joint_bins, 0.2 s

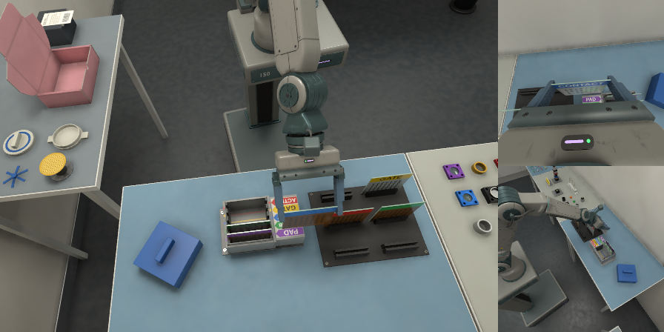R joints 21 28 12 103 132 -3 42, 712 -119 217, 73 -9 -68, -13 -99 0, 101. Torso joints 551. Camera 889 -252 777, -48 7 -88, 23 97 -5

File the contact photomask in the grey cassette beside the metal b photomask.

171 127 159 136 122 130 114 204 128
